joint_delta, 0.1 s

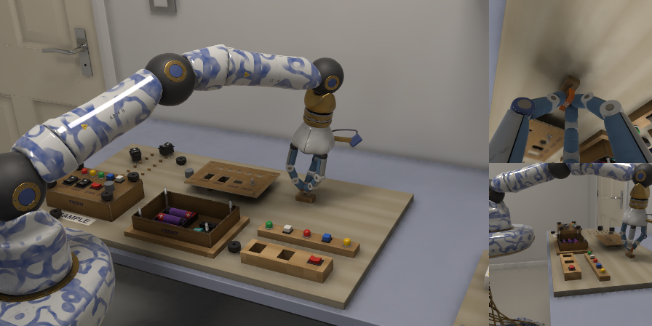R joints 16 69 -38 44 43 84 136, 605 -266 63, -5 18 -98, -100 -1 5, 5, tips 0 -15 147, 7 5 146, -6 5 146. Torso joints 534. Base. Camera -592 -832 766, 77 46 -44, 48 -87 -7

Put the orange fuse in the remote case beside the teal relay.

R501495499498498508502495t500510495i494493496m506492495 B500500500
